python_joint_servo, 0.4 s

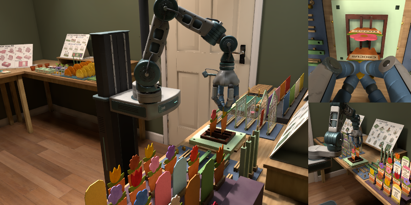R joints 46 -79 11 117 10 53 -21, 469 23 163, 4 -10 -99, 69 72 -5, 3, tips 0 -10 158, 11 0 157, 0 11 157, -12 0 157. Torso joints 592. Base. Camera 868 -980 552, -58 75 -32, 80 60 -4
arm.servo_j([0.803, -1.382, 0.184, 2.047, 0.180, 0.930, -0.371])
arm.gripper.move(0.003)
arm.move_thumb(0.000, -0.010, 0.158)
arm.move_index(0.011, 0.000, 0.157)
arm.move_middle(0.000, 0.011, 0.157)
arm.move_ring(-0.012, 0.000, 0.157)
torso.move(0.592)
base.move(0.000, 0.000, 0.000)

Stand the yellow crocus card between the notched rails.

arm.servo_j([0.803, -1.381, 0.190, 2.050, 0.170, 0.921, -0.364])
arm.gripper.move(0.000)
arm.move_thumb(0.000, 0.003, 0.151)
arm.move_index(-0.006, -0.002, 0.147)
arm.move_middle(0.000, -0.005, 0.147)
arm.move_ring(0.006, -0.002, 0.147)
